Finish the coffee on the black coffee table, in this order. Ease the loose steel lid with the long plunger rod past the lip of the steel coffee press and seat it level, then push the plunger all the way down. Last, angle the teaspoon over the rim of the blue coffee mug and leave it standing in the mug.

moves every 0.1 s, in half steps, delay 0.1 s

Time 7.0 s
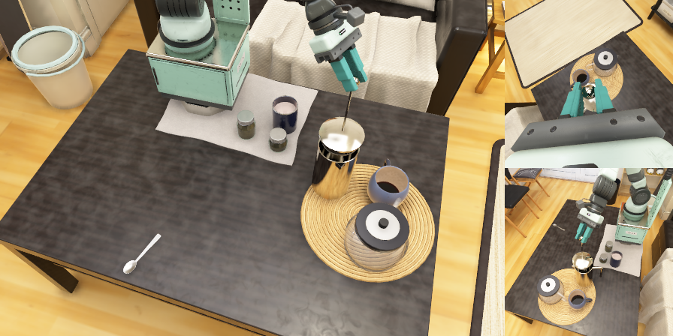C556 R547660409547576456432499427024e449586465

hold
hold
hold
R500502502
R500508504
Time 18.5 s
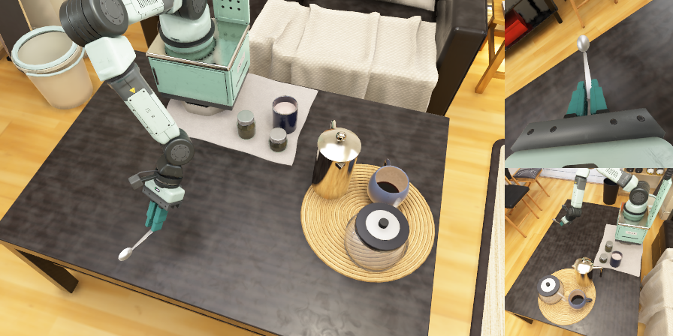C556 R426740370465577447426512567012e415627430

R549406507491524477500
R559406506490522475500
R564418504491520477500
R576428499491518477500e522462527
R588440497491516477500e523474517
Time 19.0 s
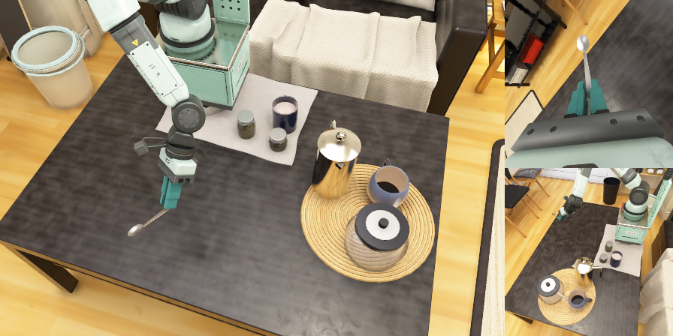C556 R440717372471579447445531577012e420608441

R596454494491514477500e528486504
R604466494492512474500e532496494
R610478491492512474500e535506484
R614488489494514474500e539516476
R610496489494514474500e540524471
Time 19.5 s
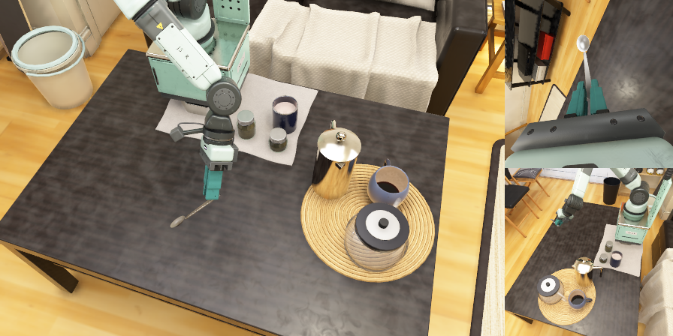C556 R467705371482581444465548580012e428605441

R610500489496514474500e542526469
R610500489496514474500e546528471
R612500493496514474500e550530473
R612500499498514474500e551530475
R613500505500516474500e555530479
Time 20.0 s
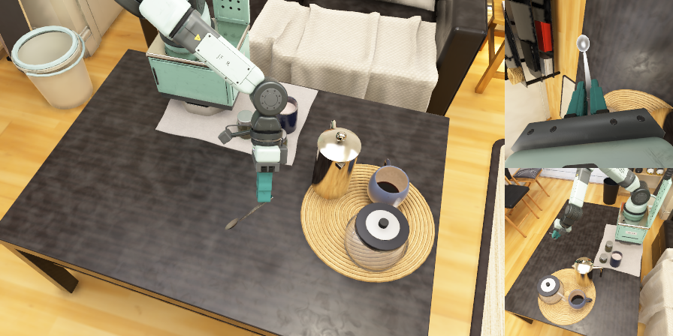C556 R500705368495582443492557582012e440612434

R609500509501516476500e557528482
R611500515501516476500e559528486
R608500521503516476500e558526490
R608500527504516474500e560526494
R606500532505518476500e562526498
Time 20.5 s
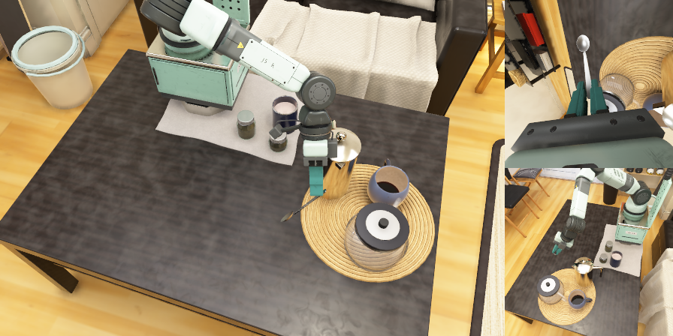C556 R527705371504583444515555582012e455620429

R604500536505518476500e562526500
R605500540505516476500e562524504
R603500542507516478500e565526508
R601500544509518477500e565528510
R601500544509520477500e565530514
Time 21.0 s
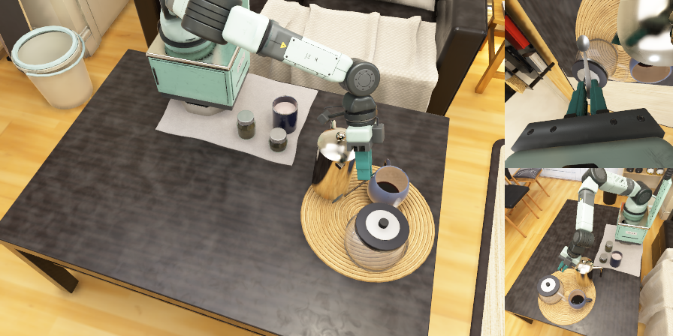C556 R558705383515584447542543580012e473627430

R603500544509520477500
R599500542509518477500
R595502540509518479500
R582502535509516481500
R566500526507514486500
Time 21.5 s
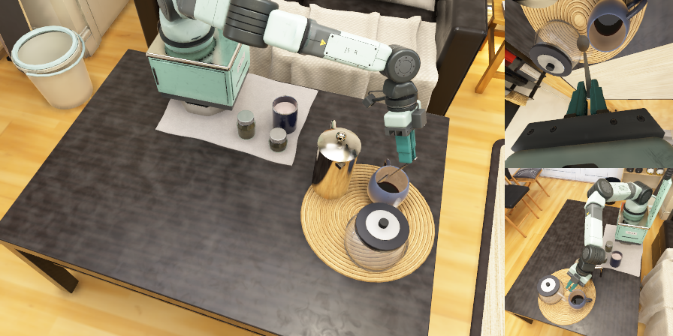C556 R583705393522585451562527574012e492636436

R545498519503510490500
R523500511
hold
R500500498502500500500
hold
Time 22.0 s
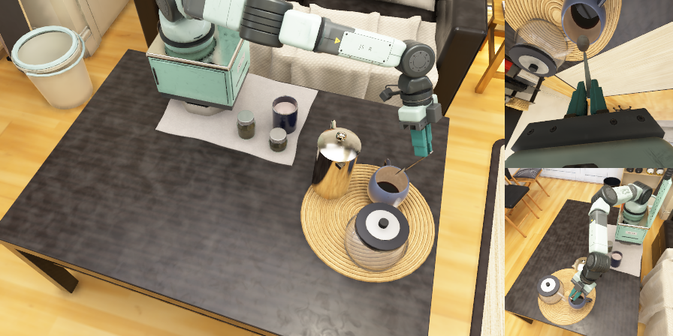C556 R593705398525584452569519570012e500640440

R500498500500500500500
R500504500
R500524500e500516494
R498548500
R496566500
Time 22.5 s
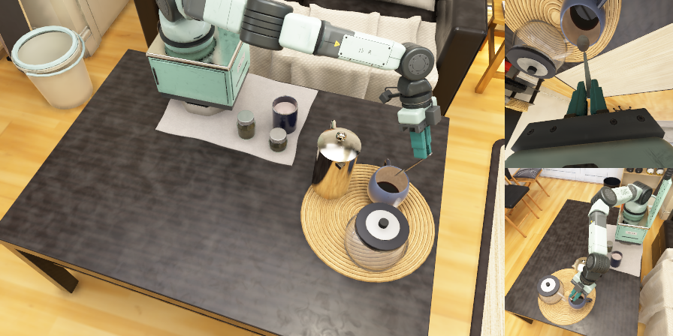C556 R593709398525585453569519570012e500641440

R496572502
R498574502
R496574500
R498558502e504534494
R498542502
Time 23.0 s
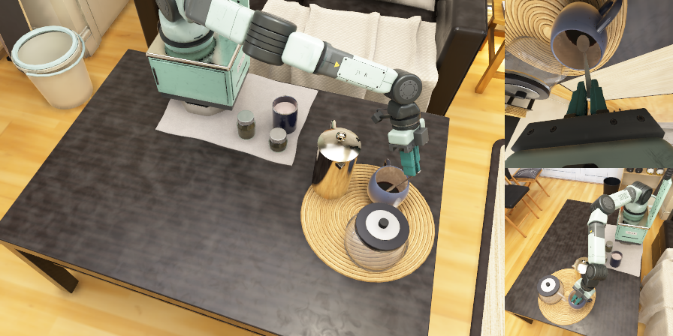C556 R592728398525584452569519570012e502650438

R498522500
hold
hold
hold
R500500500500500500514
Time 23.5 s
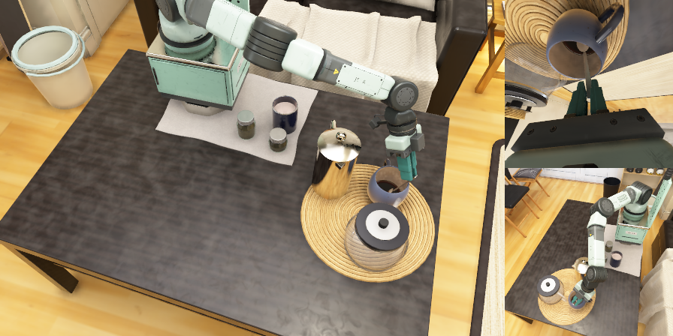C556 R592732398525584453569519570012e502654438

hold
hold
hold
hold
hold
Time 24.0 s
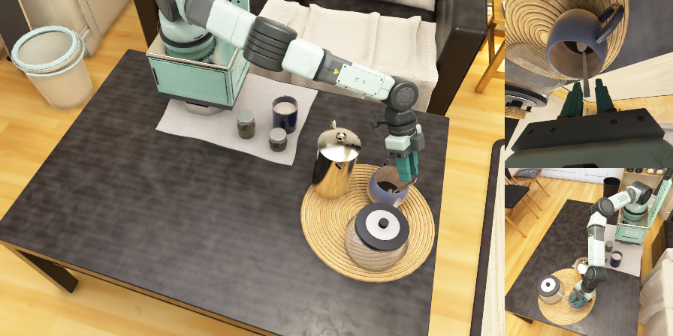C556 R592732398525584453569519570026e502654438

R500490502
R496472508
R493450512500500500540
R491428517500500500540
R491416517500500500540e480446499
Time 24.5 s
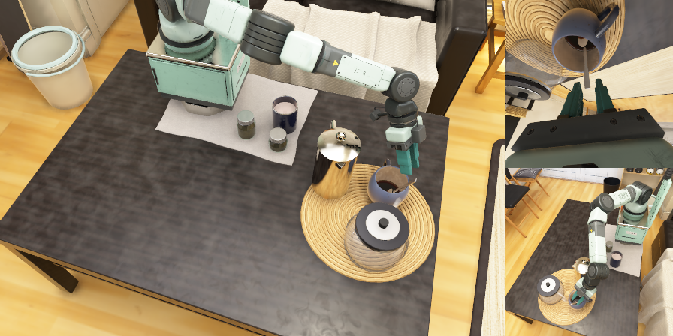C556 R591724400525584452569519570028e501649438

R491410517500500500540e478446501
R491416517500500500540e482450505
R493430514500500500530
R495454510
R498480504
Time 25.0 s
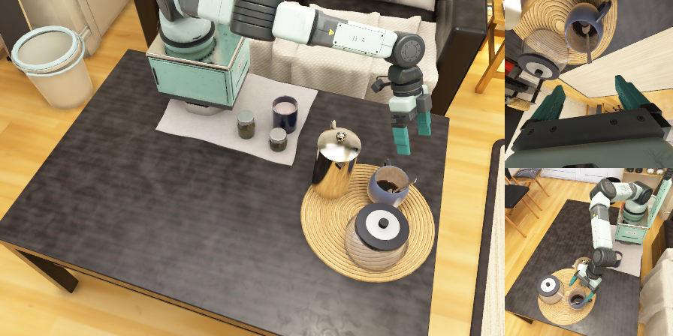C556 R589704404525584452569519570093e495635439

hold
hold
hold
hold
hold
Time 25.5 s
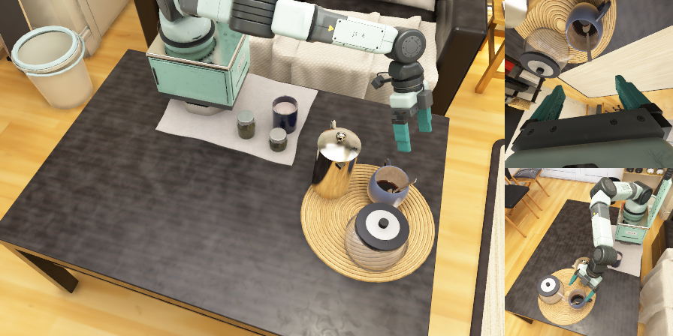C556 R589702405525584452569519570094e495633439

hold
hold
hold
hold
hold
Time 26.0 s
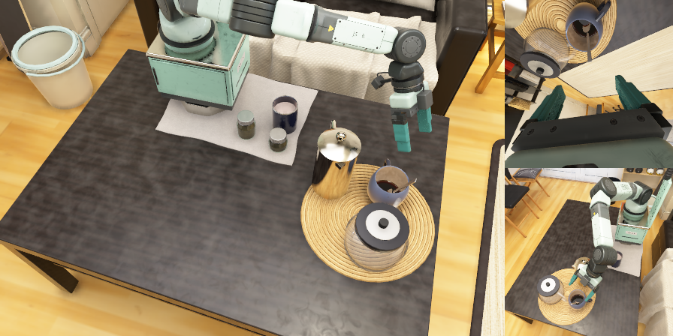C556 R589702405525584452569519570094e495633439

hold
hold
hold
hold
hold
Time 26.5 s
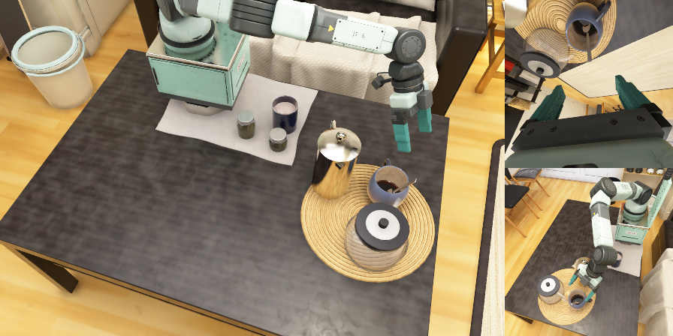C556 R589702405525584452569519570094e495633439

done
